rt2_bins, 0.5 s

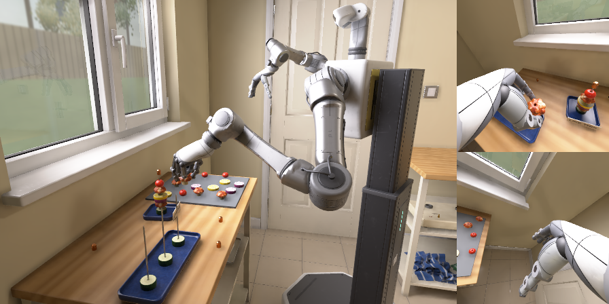R 559 -59 429, 0 0 -100, 100 0 0, 104, tips 9 -10 133, 25 112 135, 7 113 135, -11 113 131. L 330 638 217, 41 -11 -91, -24 -97 1, 26, tips 13 -19 134, 17 -73 136, 7 -49 68, -11 -46 60. Base. Camera -397 1192 536, 67 -70 -26, -73 -69 -1

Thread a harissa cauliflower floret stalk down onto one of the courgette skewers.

0 128 128 128 128 128 128 0 128 128 128 128 128 128 128 128 128 128 128 128 66 201 130 127 128 155 228 128 128 128 128 128 128 128 128 128 128 128 128 128 128 128
